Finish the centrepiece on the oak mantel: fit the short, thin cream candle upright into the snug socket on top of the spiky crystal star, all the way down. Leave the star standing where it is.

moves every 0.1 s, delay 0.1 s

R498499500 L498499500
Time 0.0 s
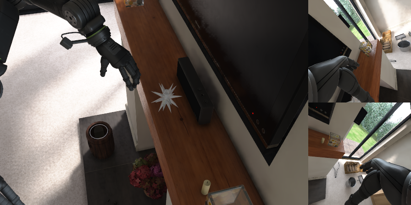C548 R430624308500600500585500448081t513490603i518589604m503590605r489590602l476588586e349571273 L473638399500600500415500552080t513510603i518411604m503411605r489410602l476412586e394601456

hold
Li501500500r500509501l500502501
R498500499 Lm501500500r500536496l502520506
L498499499i502500500m502500500r502554473l505545497
Lr502544457l506551473
Lr502520462l503532461
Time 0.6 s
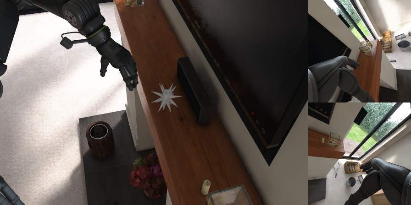C548 R430624308500600500585500448081t513490603i518589604m503590605r489590602l476588586e349571273 L473638399500600500415500552080t513510603i519411604m504411605r489447596l478435591e394601456

Ll502510471
Ll500500486
Li500501500r500499496
L502504497500499500500t500494501i500509501m500506500l500500497
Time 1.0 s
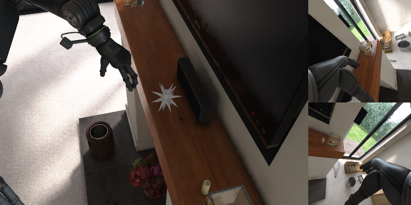C548 R430624308500600500585500448081t513490603i518589604m503590605r489590602l476588586e349571273 L473638398500600500415500552080t513511603i520411604m505411605r491467558l482468552e394601456

L507510493500498500500t500489501i500514501m500512500
L514519487500497500500t500489501i500514501m500512500
L522527481500495500500t500488500i500505500m500512500
L529532475500494499500t500495500i500504500m500505500
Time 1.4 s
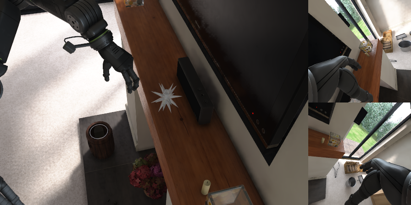C548 R430624308500600500585500448081t513490603i518589604m503590605r489590602l476588586e349571273 L475641397500600500414499550065t513501605i520425606m505421605r491466556l482468550e397600455

L536535471500493499500t500495500i500503500m500505500e545492478
L540534467500493499500t500494500i500502500e550492471
L543531465499493499500t501482499i500507500m500508499r500500498l501499498e553493465
L545528463499493499500t500497500i500501500m500502500r500500499l501500500e552494459
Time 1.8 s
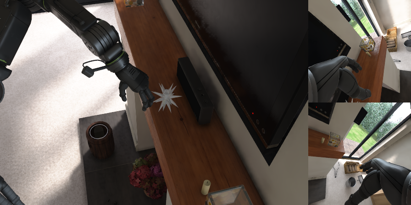C548 R430624308500600500585500448081t513490603i518589604m503590605r489590602l476588586e349571273 L489654386499600501410499543050t513492605i520429606m505429605r491466556l482467550e415597445

L547524462499493499500t500503500m500499500r500500501e551494453
L548521461499493499500t499508500r500500501l500500501e549496447
L549517460500493499500
L549517460500493499500
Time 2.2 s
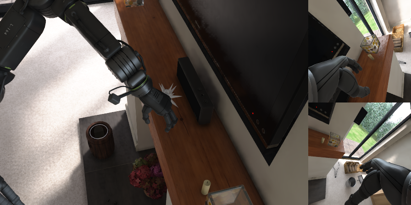C548 R430624308500600500585500448081t513490603i518589604m503590605r489590602l476588586e349571273 L505662374499600501407499535049t513491604i520430606m505429605r492466556l482467550e431595428

L549518459499493498500e543517447
L547522460499493498500e542528452
L545527462499493498500e539535453
L540531467499493499500e533534452
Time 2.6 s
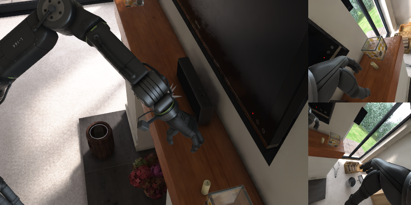C548 R430624307500600500585500448081t513490603i518589604m503590605r489590602l476588586e349571273 L519667362499600501404499529050t512492604i520430606m505429605r492466556l482467550e442599415

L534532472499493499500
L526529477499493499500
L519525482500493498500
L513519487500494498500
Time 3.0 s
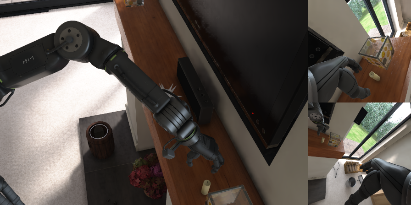C548 R430624308500600500585500448081t513490603i518589604m503590605r489590602l476588586e349571273 L533679351499600500402499520050t512492604i520430606m505429605r492466556l482467550e452612397

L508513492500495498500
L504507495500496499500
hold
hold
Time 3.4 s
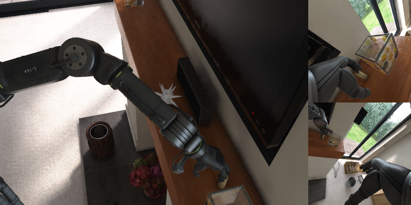C548 R430624308500600500585500448081t513490603i518589604m503590605r489590602l476588586e349571273 L536684349500600500401500514050t512492604i520430606m505429605r492466556l482467550e454615393

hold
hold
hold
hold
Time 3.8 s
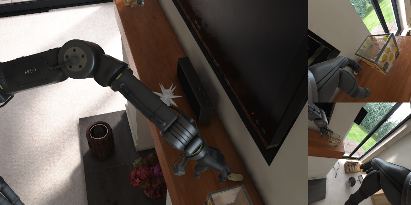C548 R430624308500600500585500448081t513490603i518589604m503590605r489590602l476588586e349571273 L536684348500600500401500514050t512492604i520430606m505429605r492466556l482467550e454615392

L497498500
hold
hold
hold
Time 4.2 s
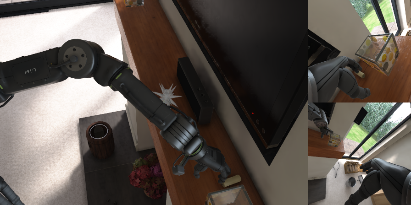C548 R430624308500600500585500448081t513490603i518589604m503590605r489590602l476588586e349571273 L536684349500600500401500514050t512492604i520430606m505429605r492466556l482467550e454614393

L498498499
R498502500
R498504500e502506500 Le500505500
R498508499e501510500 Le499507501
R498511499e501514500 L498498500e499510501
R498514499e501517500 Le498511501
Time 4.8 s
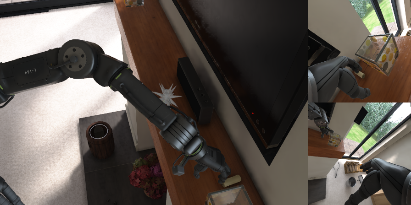C548 R430626308500600500585500448081t513490603i518589604m503590605r489590602l476588586e349572273 L536684348500600500401500514050t512492604i520430606m505429605r492466556l482467550e453615393

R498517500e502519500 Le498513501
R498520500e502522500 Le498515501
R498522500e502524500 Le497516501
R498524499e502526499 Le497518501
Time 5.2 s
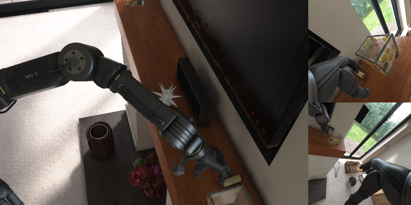C548 R430632308500600500585500448081t513490603i518589604m503590605r489590602l476588586e349580273 L536684348500600500401500514050t512492604i520430606m505429605r492466556l482467550e452620394

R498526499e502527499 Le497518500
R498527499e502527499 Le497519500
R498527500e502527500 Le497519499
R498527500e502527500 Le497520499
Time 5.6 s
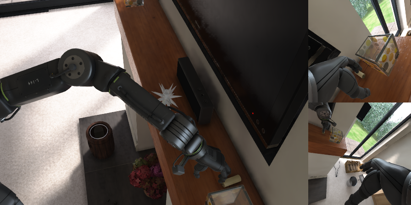C548 R430640308500600500585500448081t513490603i518589604m503590605r489590602l476588586e349587273 L536684348500600500401500514050t512492604i520430606m505429605r492466556l482467550e451624394

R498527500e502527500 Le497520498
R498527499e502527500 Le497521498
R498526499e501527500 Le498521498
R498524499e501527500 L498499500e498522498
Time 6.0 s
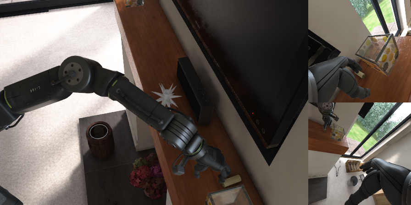C548 R430649308500600500585500448081t513490603i518589604m503590605r489590602l476588586e349596273 L536684348500600500401500514050t512492604i520430606m505429605r492466556l482467550e450630394

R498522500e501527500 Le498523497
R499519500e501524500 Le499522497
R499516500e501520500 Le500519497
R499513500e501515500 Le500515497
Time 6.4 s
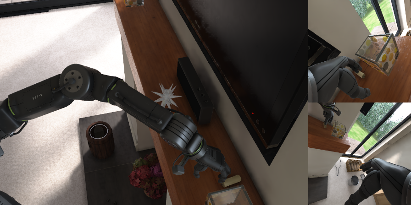C548 R430657308500600500585500448081t513490603i518589604m503590605r489590602l476588586e349604273 L536684348500600500401500514050t512492604i520430606m505429605r492466556l482467550e449637394

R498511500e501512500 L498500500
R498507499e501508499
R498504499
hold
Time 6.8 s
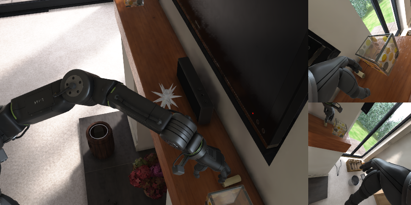C548 R430661308500600500585500448081t513490603i518589604m503590605r489590602l476588586e349608273 L536684349500600500401500514050t512492604i520430606m505429605r492466556l482467550e449641394

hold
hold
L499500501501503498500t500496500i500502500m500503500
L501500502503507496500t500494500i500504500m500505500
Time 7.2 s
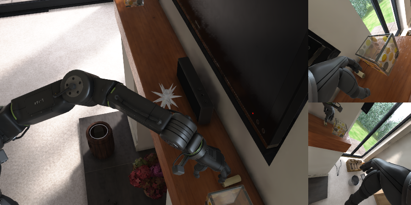C548 R430661308500600500585500448081t513490603i518589604m503590605r489590602l476588586e349609273 L536684349500600500401500514050t512492604i520430606m505429605r492466556l482467550e449641394

L503501505505512494500t500494500i500504500m500505500
L505501507506516492500t500495500i500505500m500505500
L507503508507518491500t500499500i500501500m500501500
L508503508507519490500t501489498i500506499m500505499r500500499l500500499
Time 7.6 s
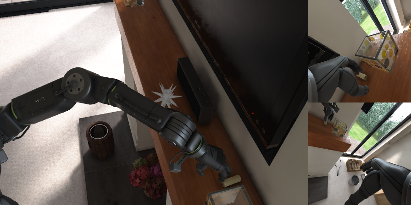C548 R430662308500600500585500448081t513490603i518589604m503590605r489590602l476588586e349609273 L538685351509599506405507531037t513485604i520435606m505435605r492466556l482467550e449642398

L509505508508519490500t500499500i500502500m500502500r500500499l500501500
L509505507508519490500t500493499i500505499m500504499l500500499
L510506507508518490500t500504501i500499500m500500501r500500501l500500501
L510507506508518491500i500499500
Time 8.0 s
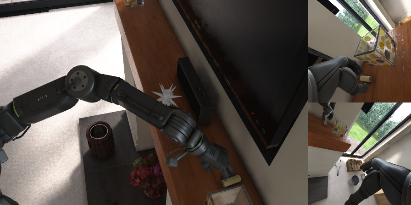C548 R430662308500600500585500448081t513490603i518589604m503590605r489590602l476588586e349609273 L542686353521597511414513549028t513480604i520439605m505439604r492466555l482467549e450644401

L510507506507519491500t500504501
L510508505507519490500
L510508505507519490500
L509509504508519490500
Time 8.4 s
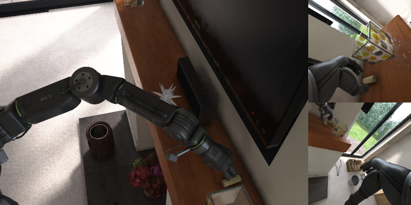C548 R430662308500600500585500448081t513490603i518589604m503590605r489590602l476588586e349609273 L546689355534593513428516568034t513484605i520437605m505438606r492466556l482467551e451649404

L508508503508519490500
L507507502508519490500
L505506501508518490500
L503505501507518490500
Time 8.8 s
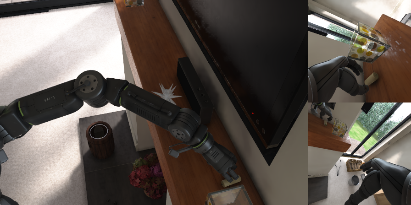C548 R430662308500600500585500448081t513490603i518589604m503590605r489590602l476588586e349609273 L550692356547588513447516583034t513484605i520437605m505438606r492466556l482467551e453654406

L501503501506516492500
L500502501505513493500
hold
L499500499502504498500
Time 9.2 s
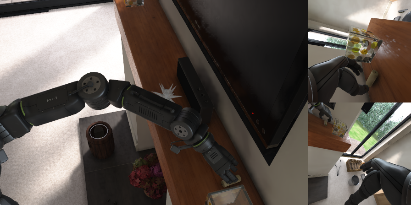C548 R430662308500600500585500448081t513490603i518589604m503590605r489590602l476588586e349609273 L552693356557582509464515592034t513484605i520437605m505438606r492466556l482467551e454658408

hold
hold
hold
hold
L498505496e501499494
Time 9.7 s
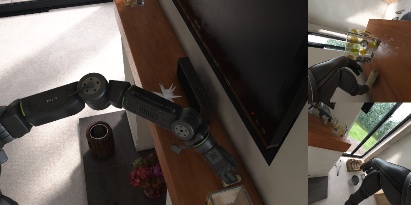C548 R430662308500600500585500448081t513490603i518589604m503590605r489590602l476588586e349609273 L552693356557581509466514593034t513484605i520437605m505438606r492466556l482467551e454658407

L499511493e502497489
L499517492e502498488
L500519494500500499500e502500490
L499517496e502502493
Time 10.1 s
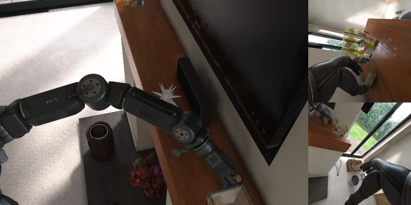C548 R430662308500600500585500448081t513490603i518589604m503590605r489590602l476588586e349609273 L552696355557581509466514593034t513484605i520437605m505438606r492466556l482467551e454658405

L498512499e502501495
L498507500
hold
hold
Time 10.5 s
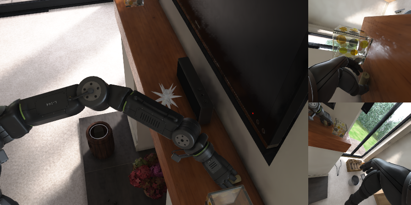C548 R430662308500600500585500448081t513490603i518589604m503590605r489590602l476588586e349609273 L552701354558581509466514593034t513484605i520437605m505438606r492466556l482467551e454657404

hold
L497501500t500496500i500502500m500504500
L497504500t500494500i500505500m500506500
L497504500t500494500m500506500
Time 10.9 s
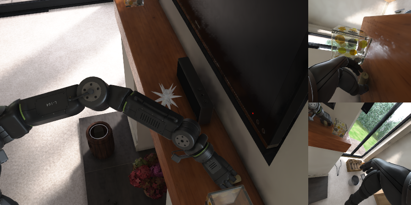C548 R430662308500600500585500448081t513490603i518589604m503590605r489590602l476588586e349609273 L552702354558581509466514593028t513481605i520439605m505441606r492466556l482467551e454658404

Lt500494500i500505500m500506500
Lt500495500i500505500m500506500
Lt501495500i500505500m500506500
Li500505500m500501499
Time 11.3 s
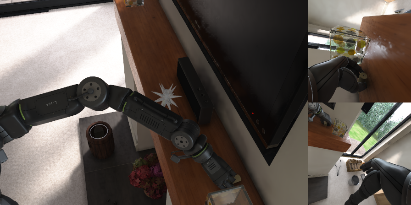C548 R430662308500600500585500448081t513490603i518589604m503590605r489590602l476588586e349609273 L552703354558581509466514593018t511477605i520446605m505447606r492466556l482467551e454658404

Lt501499499i500505500
Li500505500
Lt501493498i500502499m500504499r500500499l501500499
Lt502486497i499504498m500506498r500500498l501500498
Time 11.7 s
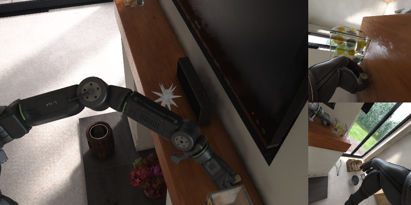C548 R430662308500600500585500448081t513490603i518589604m503590605r489590602l476588586e349609273 L552703354558581509466514593017t512477605i520448606m505447605r492466556l482467551e454658404

Lt502481495i499507497m500508497r500500497
L498498500t502483495l501500498
L498492501m499508497r500500498l501500498
L498482502499499501500r500500498
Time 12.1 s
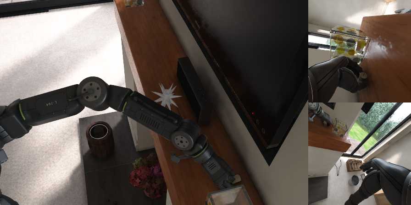C548 R430662308500600500585500448081t513490603i518589604m503590605r489590602l476588586e349609273 L552703354558581509466514593014t512474604i520447605m506448605r492466553l483467548e454658404

L497470503496496503500t501489497i499506498m500506498r500500498l500500498
L496459504492492506500m500506498r500500498l500500498
L495451505489489509500r500500498l500500498e494479493
L495446507487486510500r500500498l500500498e495479492
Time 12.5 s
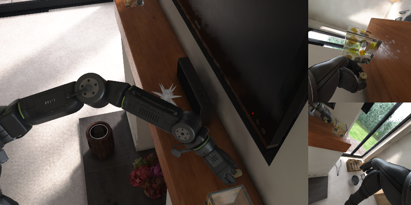C548 R430662308500600500585500448081t513490603i518589604m503590605r489590602l476588586e349609273 L552693355554584507460518590014t512475605i520447605m505448605r492466551l482467546e453654404

L495444508486485511500e495482491
L493446513485484511500r500499498l500499499
L490449520485484512500
L485457529485484512500
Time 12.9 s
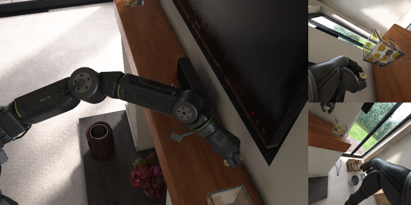C548 R430662307500600500585500448081t513490603i518589604m503590605r489590602l476588586e349609273 L550676358542591501443525578014t512475605i520447605m505448605r492466549l482467544e451648403

L481467538485484512500
L477478544485484511500
L476488549485484512500r500499499l500499499
L475495550485484512500
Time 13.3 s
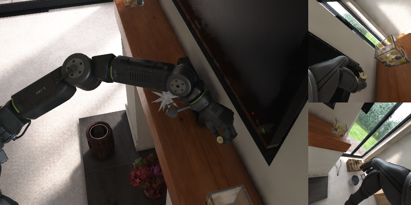C548 R430662308500600500585500448081t513490603i518589604m503590605r489590602l476588586e349609273 L543665373528596490424528559014t512475605i520447605m505448605r492465548l482466544e444641415

L475498550486484512500t501486496m500508497
L474499549486485512500t501485496i499507498r499499499
L474500550486485512500t501484495m500509496
L474500550485485512500
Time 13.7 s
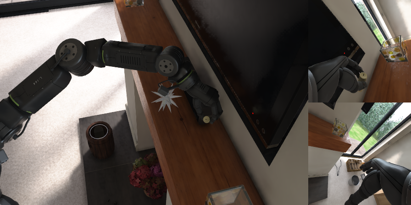C548 R430662308500600500585500448081t513490603i518589604m503590605r489590602l476588586e349609273 L536665387519596479413526542014t512475605i520448605m506448605r492464547l482465543e439641426

L474500550485484512500m499509496e477508534
L474500550485484512500
L474500550486484512500
L473500550486484512500
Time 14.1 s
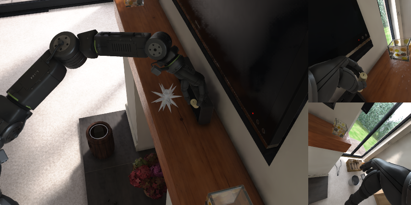C548 R430662308500600500585500448081t513490603i518589604m503590605r489590602l476588586e349609273 L528665404511593465404519520014t512475605i520448605m505448605r491464547l482465543e431644439

L473500550486485512500
L474501551486485512500
L474502551486485513500e482518520
L476507546485484513500e483517518
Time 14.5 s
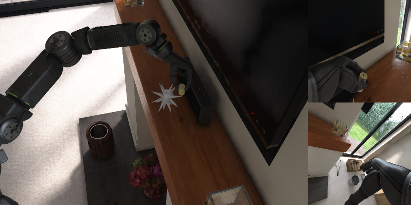C548 R430662308500600500585500448081t513490603i518589604m503590605r489590602l476588586e349609273 L520665421506587451400507501014t512475605i520448605m505448605r491464547l482465543e424650449

L480514537485484512500
L485520526486484512500
L490521516486485512500
L493518509487486511500
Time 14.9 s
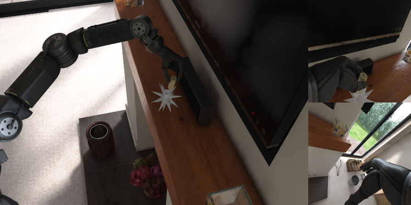C548 R430662308500600500585500448081t513490603i518589604m503590605r489590602l476588586e349609273 L515670433504578437402491482014t512475605i520448605m505448605r491464547l482465543e418656454

L495513505489488510500
L496508503492491507500t501489497i499505498m500507497
L497504501496495504500
L498502500
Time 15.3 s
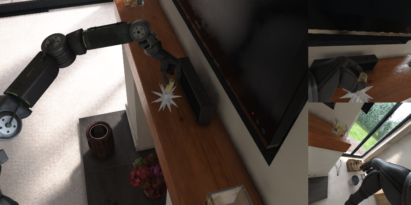C548 R430662308500600500585500448081t513490603i518589604m503590605r489590602l476588586e349609273 L514674434505570429407478471014t512475605i520448605m506448605r491464547l482465543e416657456

Li499505499m499507497
hold
hold
L498499500
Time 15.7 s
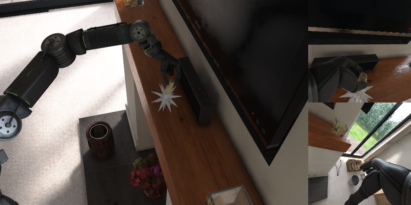C548 R430662308500600500585500448081t513490603i518589604m503590605r489590602l476588586e349609273 L514675434505570428407477471014t512475605i520448605m505448605r491464547l482465543e416657456

hold
hold
hold
hold
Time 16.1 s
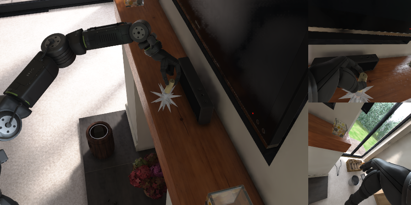C548 R430662308500600500585500448081t513490603i518589604m503590605r489590602l476588586e349609273 L514675434505570428407477471014t512475605i520448605m505448605r491464547l482465543e416657456

L496497499503501500500
L494495499506501500500
hold
L495497499503501500500
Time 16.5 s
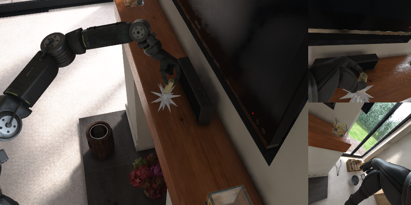C548 R430662308500600500585500448081t513490603i518589604m503590605r489590602l476588586e349609273 L513674434505572431407478471014t512475605i520448605m505448605r491464547l482465543e416657456

L497498500
L498499500
hold
hold
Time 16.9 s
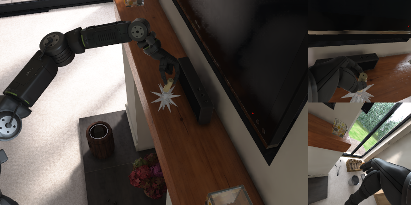C548 R430662308500600500585500448081t513490603i518589604m503590605r489590602l476588586e349609273 L513674435504573432407478471014t512475605i520448605m505448605r491464547l482465543e415656456

L497500499
L497501499
L497502500
L498502500
L498502500
